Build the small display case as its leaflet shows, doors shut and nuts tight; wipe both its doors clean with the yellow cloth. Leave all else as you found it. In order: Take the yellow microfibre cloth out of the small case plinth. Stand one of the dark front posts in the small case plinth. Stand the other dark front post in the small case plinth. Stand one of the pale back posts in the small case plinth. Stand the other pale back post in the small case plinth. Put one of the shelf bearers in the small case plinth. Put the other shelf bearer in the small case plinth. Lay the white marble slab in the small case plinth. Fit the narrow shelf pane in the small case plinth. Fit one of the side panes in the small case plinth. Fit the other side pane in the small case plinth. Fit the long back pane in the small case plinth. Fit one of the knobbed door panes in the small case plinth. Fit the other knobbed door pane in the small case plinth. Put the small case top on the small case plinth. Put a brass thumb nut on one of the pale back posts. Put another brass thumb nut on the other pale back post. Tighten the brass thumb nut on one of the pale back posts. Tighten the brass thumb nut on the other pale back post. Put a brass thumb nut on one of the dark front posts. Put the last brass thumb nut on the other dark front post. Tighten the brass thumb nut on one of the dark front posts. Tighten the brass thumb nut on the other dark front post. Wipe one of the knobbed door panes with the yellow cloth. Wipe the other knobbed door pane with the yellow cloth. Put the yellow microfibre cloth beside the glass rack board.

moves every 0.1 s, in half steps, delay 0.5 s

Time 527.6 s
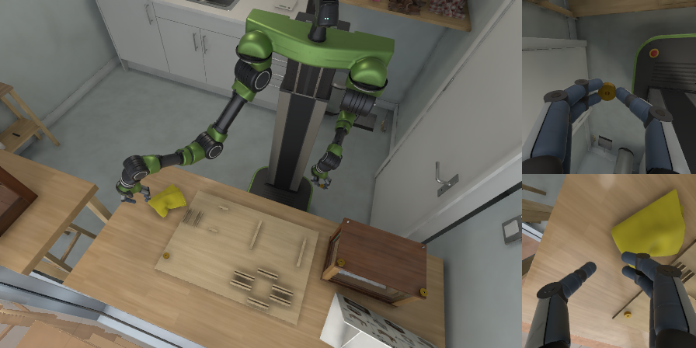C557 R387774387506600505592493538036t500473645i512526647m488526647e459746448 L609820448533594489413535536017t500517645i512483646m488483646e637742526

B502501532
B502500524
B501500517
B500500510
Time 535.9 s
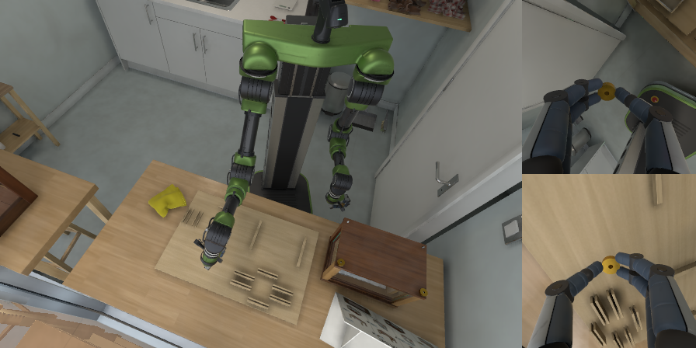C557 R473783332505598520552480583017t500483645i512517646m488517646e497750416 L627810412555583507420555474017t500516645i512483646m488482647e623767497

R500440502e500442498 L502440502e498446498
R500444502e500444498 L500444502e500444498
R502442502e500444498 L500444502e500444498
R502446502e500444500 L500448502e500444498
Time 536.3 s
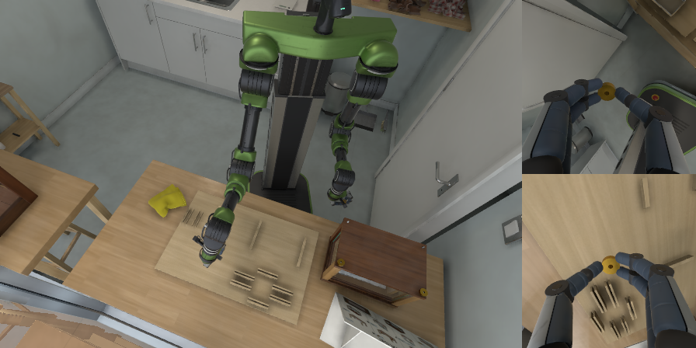C557 R474773332505598520552480583017t500483645i512517646m488517646e497742416 L627801412555583507420555475017t500516645i512483646m488482647e623760497

R502444502t500506498e500444500 L500446502e498444498
R500442502i500495498m500494498e500444498 L500444502e498444498
R500444502e500444498 L500444502e498446498
R500442502e500444498 L500444502e498446498
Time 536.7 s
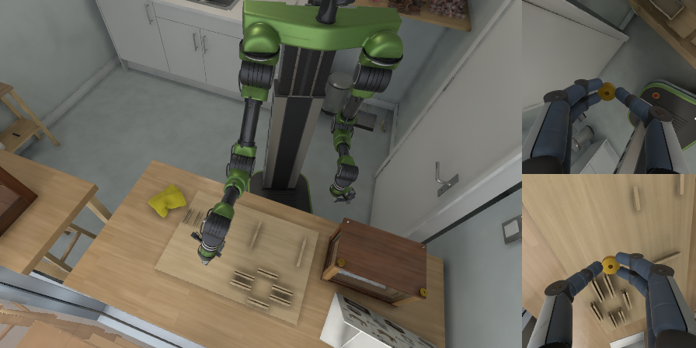C557 R473764332505598520552480583017t500483645i512517646m488517646e497733416 L628791412555583507420555474017t500516645i512483646m488482647e623751497

R500444502e500444500 L502444502t500494498i500506498e498446498
R502444502e500444500 L502444502e498446498
R502444502t500507497e500444500 L502444502e498446496
R502444504e500444500 L500446502e498446496
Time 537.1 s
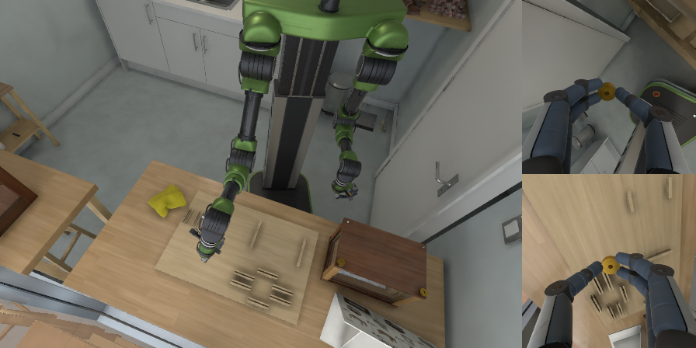C557 R474755332505598520552480583017t500483645i512517646m488517646e497724416 L627782412555583507420555474017t500516645i512483646m488482647e623742497

R500444504e500444500 L500446502e498446496
R500442502t500508498i500494498m500493498e500444498 L500444502e498446496
R500446502i500493498m500492498e500444498 L500446502e498446498
R500454502t500509497e500446500 L500454502e500446498
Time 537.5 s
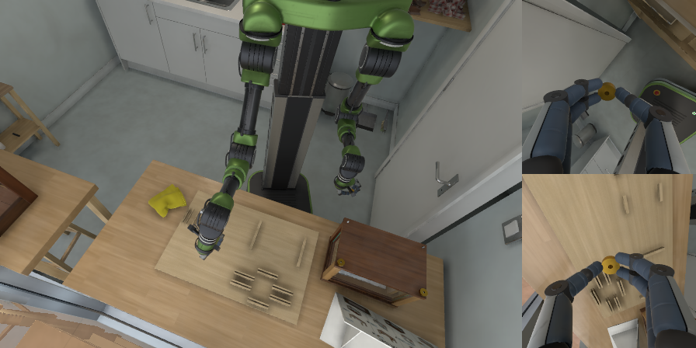C557 R473746332505598520552480583017t500483645i512517646m488517646e497715416 L628773412555583507420555475017t500517645i512483646m488482646e623733497

R502466502t500508497e500456502 L500468502e500456500
Ri500494498m500493497 L502482502
Rt500507498m500493498
Rt500506498i500495499m500494498
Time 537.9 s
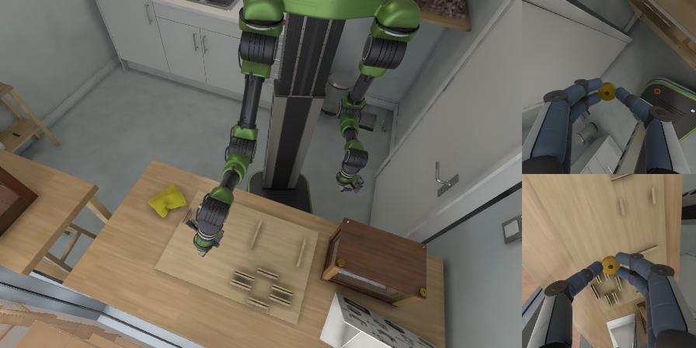C557 R473738332505598520552480583017t500483645i512517646m488517646e497707416 L627765412555583507420555475017t500517645i512483646m488482646e623724497

hold
L500498502
Rt500506498
Rt500505498i500495498m500495498
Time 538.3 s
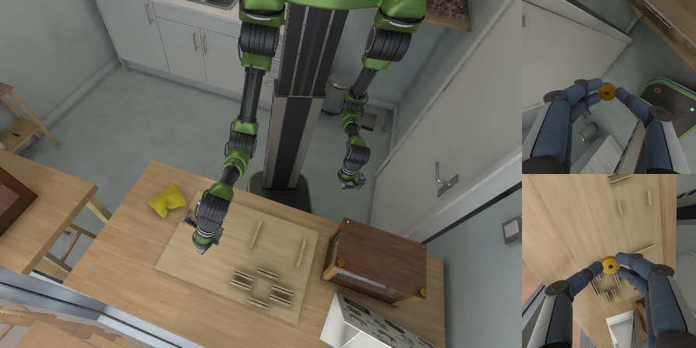C557 R474733332505598520552480583017t500483645i512517646m488517646e498700417 L627760412555583507420555474017t500517645i512483646m488482646e623716497

R514496502500498500500i500496498 L504494488500494500500
R540498499500492500500 L509488464498480500500
R578498498502484500500t500506498 L517474430496464502500
R614500496504476500500t500507497i500495498m500494498 L528460395492446504500
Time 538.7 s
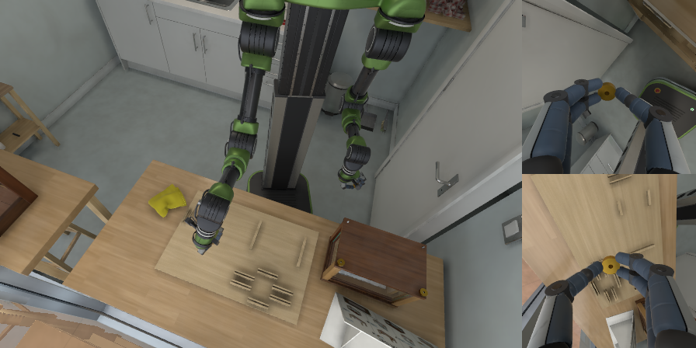C557 R474733332505598520552480583017t500483645i512517646m488517647e498699417 L628760412555583507420555475017t500517645i512483646m488482646e623716497

R644500501504470502500t500508497i500494498m500493498 L543446373488434506500
R662498505504466502500 L555438363486426510500
R672496514504464502500t500508497i500493498m500492497 L567434367484424512500
R674494520504464502500t500509497m500491497 L575434372480424516500
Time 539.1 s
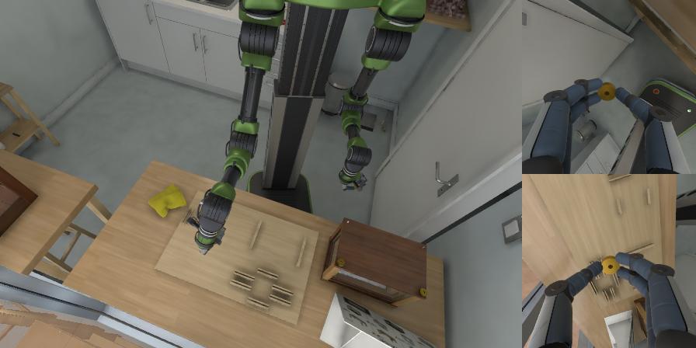C557 R477732332505598520551480584017t500483645i512517646m488517646e498699417 L628759409555583510422555470017t500517645i512483646m488482646e623717495

R674490526502464502500m500492497 L583434374476426517500
R673490530498462502500m500491497 L589434372474428519500
R673488532496462502500t500511496i500491497m500490497 L595432368470430521500
R671486536494462500500 L599430364468434523500
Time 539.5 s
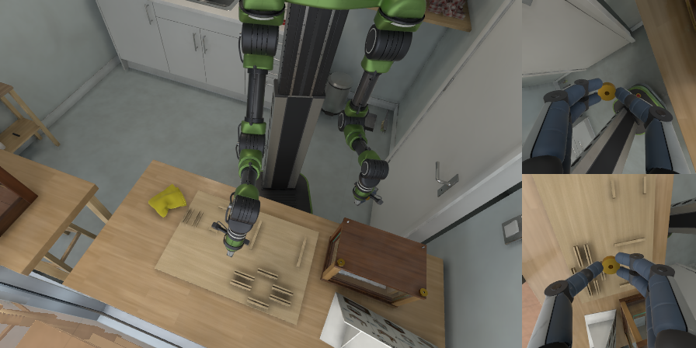C557 R499733332500597523536479591017t500483645i512517646m488517646e507701418 L635751389545586523437550441017t500517645i512483646m488482646e620719473

R671482538494462498500 L601428364463438525500
R669480542492464498500 L603426368462444523500
R667480546490464496500t500512496i500491497m500489496 L595434380462454519500
R665476549488464494500 L580452400466464513500
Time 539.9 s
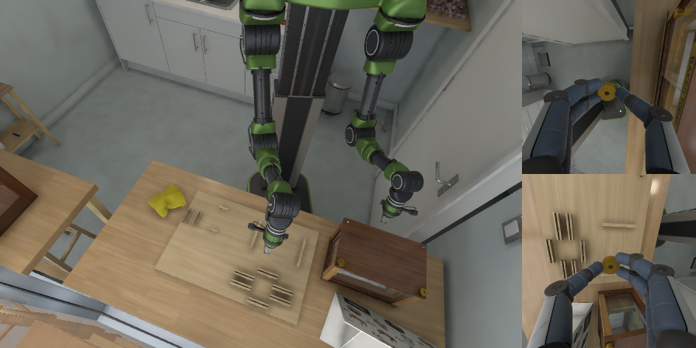C557 R527732336493597522517479596017t500483644i512517646m488517646e518702420 L648741368526593527463535414017t500517645i512483646m488482646e624715450

R663476551486464490500t500511496 L557482429474478507500
R661474555486466488500m500490496 L531514461484488504500
R655476555486468486500 L510528484m500507497
R645478555486470486500t500510496i500492497 L500524496
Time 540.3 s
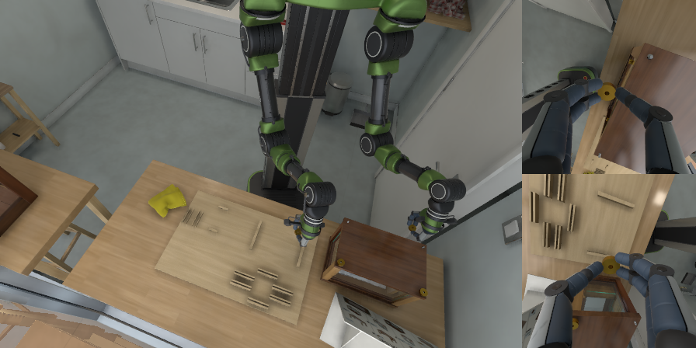C557 R555729341489598517496483598016t500484644i512517646m488517646e528703424 L664730346505599514493515401017t500517645i512483646m488482646e635707432

R625488549488474486500m500491497
R599502540492480486500 L498502502498500498500t500493498i500507498
R567520529494486488500 Lt500492497m500508497
R534534517
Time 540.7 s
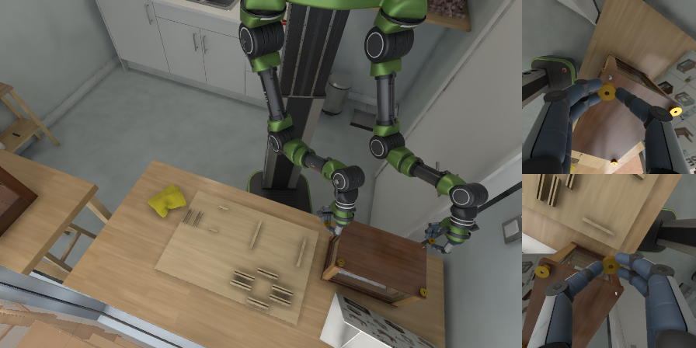C557 R582726350491599507476491597016t500484645i512517646m488517646e537703429 L674728334499600501505502400017t500517645i512483646m488482646e641701426

R512534508
R500524504
hold
Rt500507498i500494498m500493498
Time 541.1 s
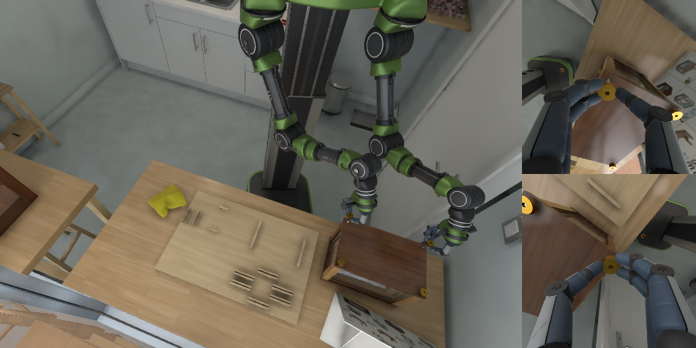C557 R602725357498600501463499593016t500484645i512517646m488517646e544703433 L674730334499600500506500400017t500517645i512483646m488483646e641702427

L498498504
hold
hold
hold
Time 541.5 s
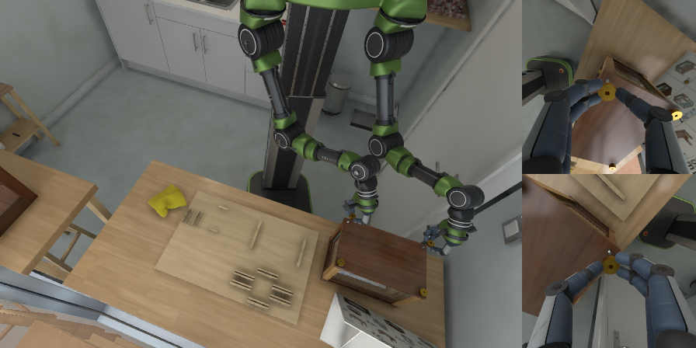C557 R605730358500600500460500592016t500484645i512517646m488517646e544704435 L674730334499600500506500400017t500517645i512483646m488483646e641702427

R496498502 L496496502
R494498504t500507498i500495499 L494494502
R494498504m500494498
hold
Rt500506498
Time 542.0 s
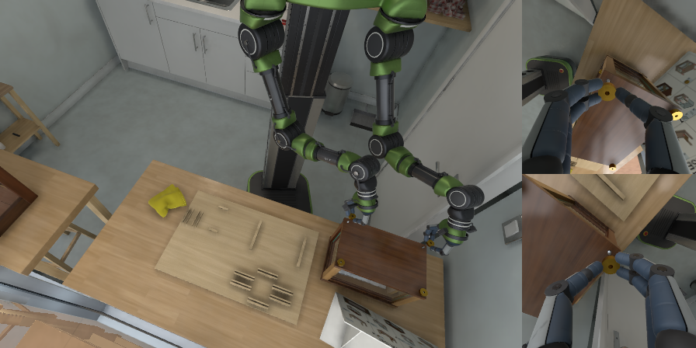C557 R605730358500600500461500592017t500483645i512517646m488517646e543704435 L674730334499600500506500400017t500517645i512483646m488483646e641702427

hold
Ri500496498
Rt500505498m500495498 L498498504
R498502502 L498502504
R498510500t500506498 L498510502
R498520498t500507498i500495499m500494498 L498520502
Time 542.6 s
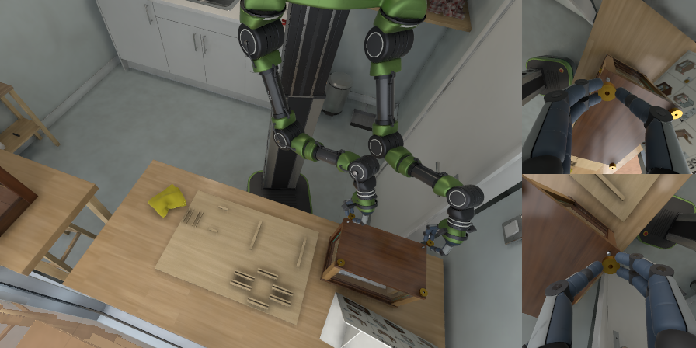C557 R604730358500600500461500592017t500483645i512517646m488517646e543704436 L674730334499600500506500400017t500517645i512483646m488483646e641702427

R500528496t500508497i500494498m500493498 L498528500
R500530498 L496528500
R500528500 L496526502
R498518502 L496518502
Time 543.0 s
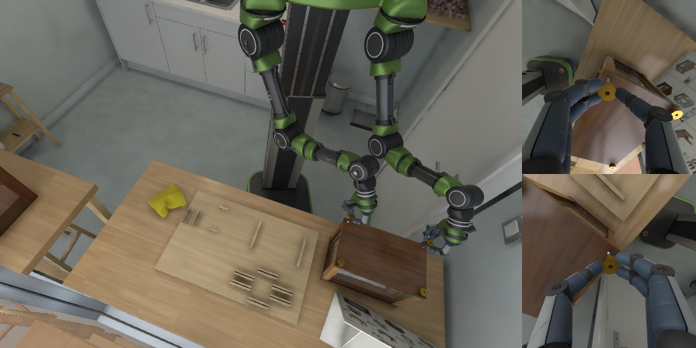C557 R604730358500600500461500592017t500483645i512517646m488517646e543704436 L674730334499600500506500400017t500517645i512483646m488483646e641702427

hold
hold
hold
R498502502 L500502502
